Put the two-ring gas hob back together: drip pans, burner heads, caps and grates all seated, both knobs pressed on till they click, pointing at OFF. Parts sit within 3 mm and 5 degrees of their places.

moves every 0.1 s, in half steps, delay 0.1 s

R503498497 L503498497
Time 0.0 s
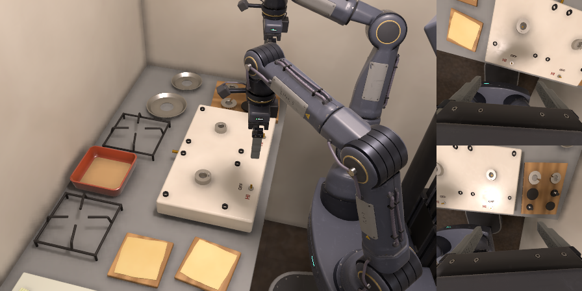C543 R545676536500600500505500600110e616639512 L530689456500600500505500600110e576639394

B505499494
B517497481
B529495469
B531495467
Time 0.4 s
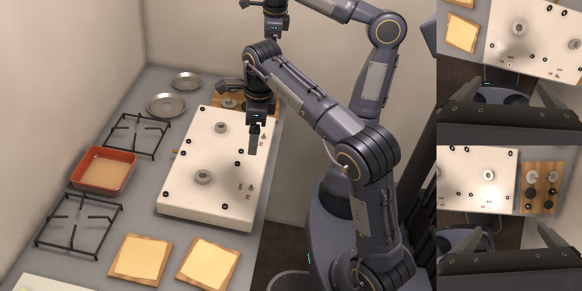C543 R544676542500600500510500599110e614639514 L526688462500600500510500599110e568639397

B522497477
hold
hold
hold
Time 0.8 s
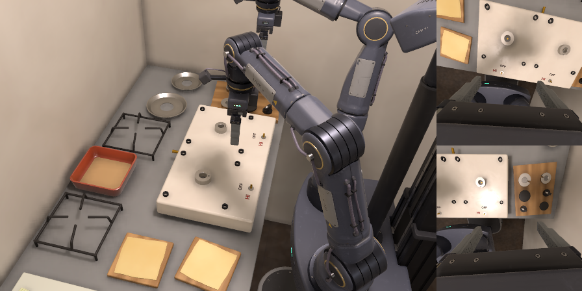C543 R542677546500600500514500599110e611639515 L520689468501600500514500599110e561639401

hold
hold
hold
hold
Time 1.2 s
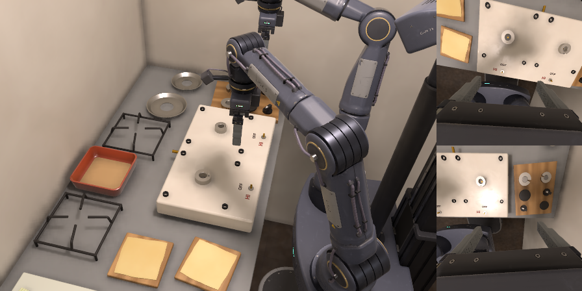C543 R542676546500600500514500599110e611639515 L521689467500600500514500599110e561639401

L503498497
hold
hold
R481514512506498500460 L483504474
R457532530510494499460 L464510449
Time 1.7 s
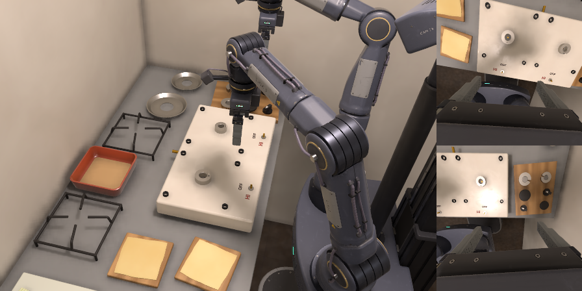C543 R542676546500600500514500599110e611639515 L521689467500600500514500599110e561639401

R436558543520490497460 L446518424
R426578553527488499460 L431524408
R423588555530486499460 L427528401
R418592560530484499460 L425530397
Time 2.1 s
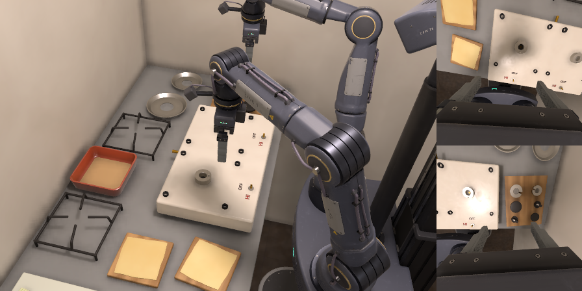C543 R528691557501599515507485599070e598640520 L507693450500600500514500599110e559639391

R417592561531484500460 L425530397
R418590560533484502461 L424528398
R419588557531486503500 L425528400
R417588558531486503500 L425530400
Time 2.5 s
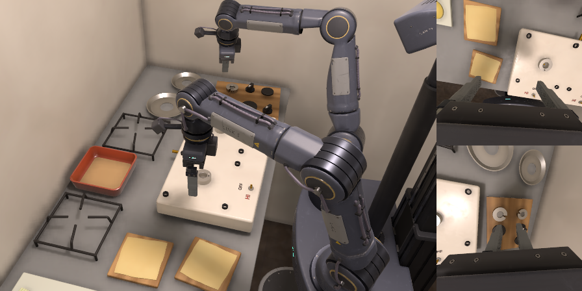C543 R512708568499594534497466594020e587644524 L493699431501600500514500599110e556640385

R416588560531484503500 L427530401
R416588557531484506500 L432528410
R419590557530484508500 L450528431
R427586551525486506500 L472528460
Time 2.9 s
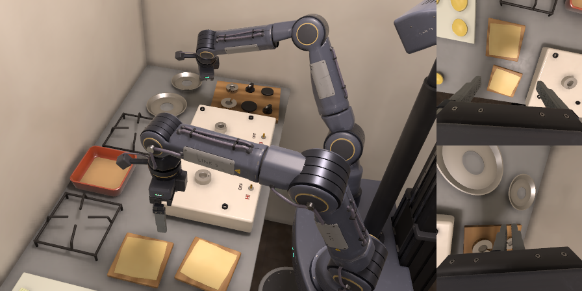C543 R491730583492583556487444582009e565655529 L475707408501600500514500599110e548645381

R456572540515492504500 L490516484
R483554525
R498528513 L504498499
hold
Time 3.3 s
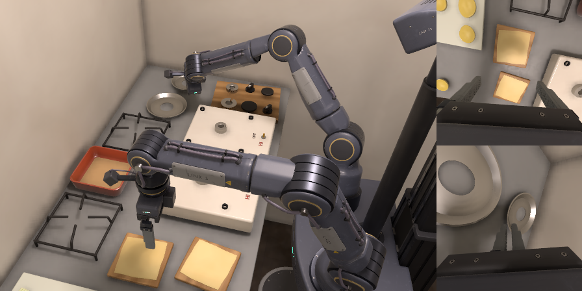C543 R483744590487577562484436575009e557662531 L473710405501600500514500599110e547645380

R501498499501500501500
hold
hold
hold
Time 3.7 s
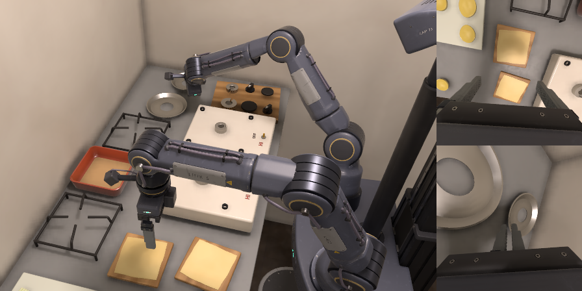C543 R483745591487577563485436575009e556662531 L473710405500600500514500599110e547645380

hold
R501496499
R503494497 L504498499
hold
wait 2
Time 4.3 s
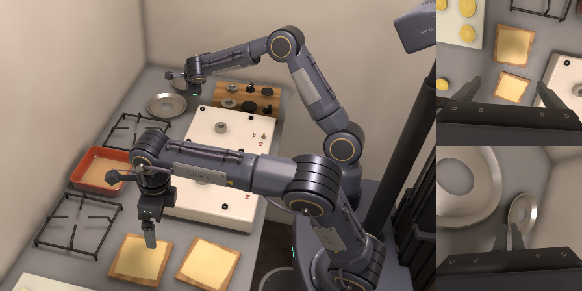C543 R483745590487577563485436575009e556662531 L473710405500600500514500599110e547645380

R500514511
R498528524
R498530527 L501498499
R500522520500498500500
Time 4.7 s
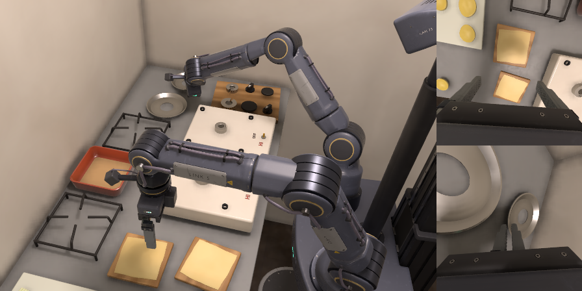C543 R483750594487577563485436575009e554665533 L473710405500600500514500599110e547645380

R501512510
hold
hold
R501498499500500500491
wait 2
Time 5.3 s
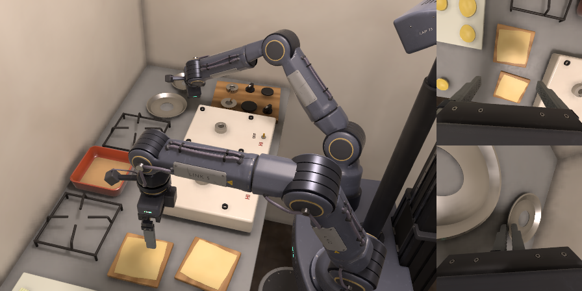C543 R482752596487577563484436575009e553667534 L473710405500600500514500599110e547645380

hold
hold
R501498499
R501492499
R503468497
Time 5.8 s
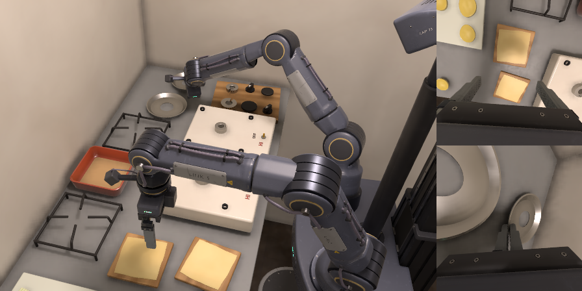C543 R482751596487577563484436575004e553667534 L473710405500600500514500599110e547645380

R504442490
R518432455503500500500e533458482
R531436417
R540446392503500500500
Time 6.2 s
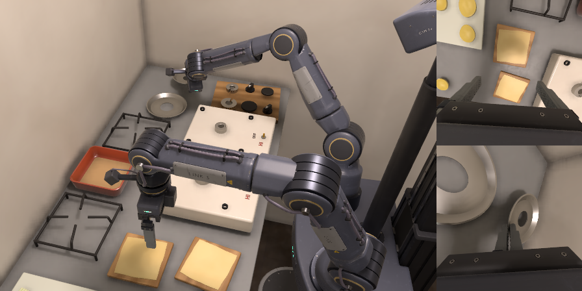C543 R485740590486576563484435574004e558661532 L473710405500600500514500599110e547645380

R544458382503502500500
R547466379503502500500
R547468379503500500500
R547468379503500500500
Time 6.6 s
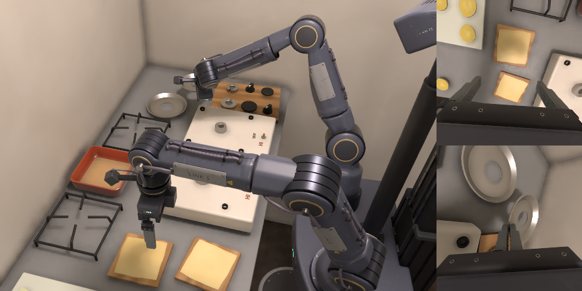C543 R495731561486575565484433573004e571647521 L473710405500600500514500599110e547645380

R547468379
R547466379503502500500
R547466376
R547466376503500500500
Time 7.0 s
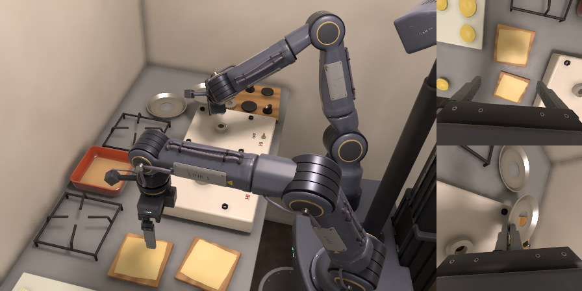C543 R505724535486573566485432572004e579642515 L473710405500600500514500599110e547645380

R546470380503500500500
R544484385503500500500
R538504402503500500500
R524526438
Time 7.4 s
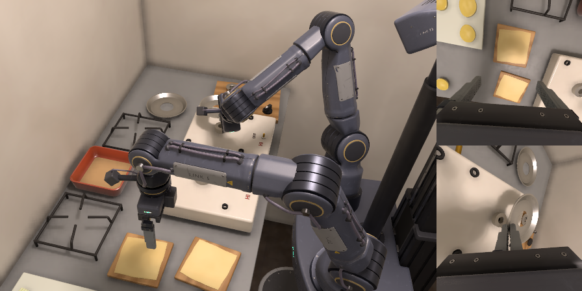C543 R513720514485572568485431570004e580640511 L473710405500600500514500599110e547645380

R510540476
R504530496
R503512500
hold
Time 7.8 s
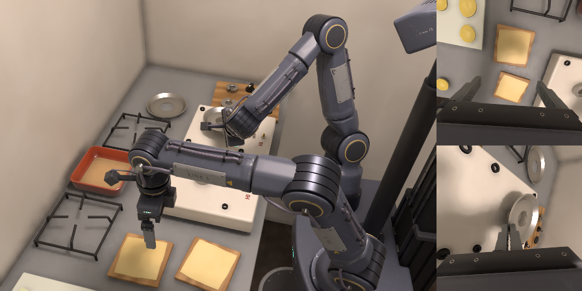C543 R515726509485572568485430570004e576641507 L473710405500600500514500599110e547645380

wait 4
R501498501
hold
hold
hold
R500510500501502499500
R499522501503502497500
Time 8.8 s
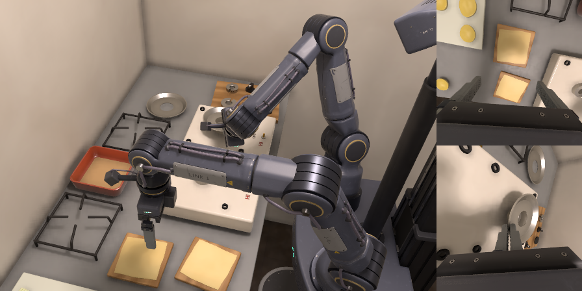C543 R515727509486572568485430570004e575641507 L473710405500600500514500599110e547645380

R499524501
R501520499
R503518500e483508503
R503518500
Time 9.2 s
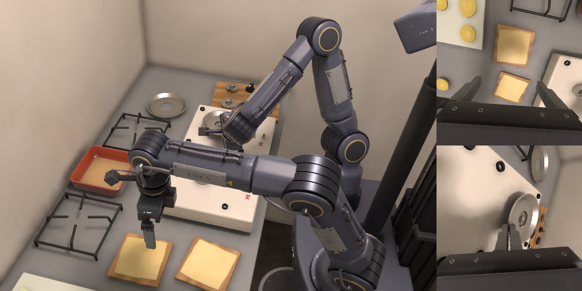C543 R514732509487571569484430569004e571642506 L473710405500600500514500599110e547645380

R503518500
R501514499
R503508500
hold
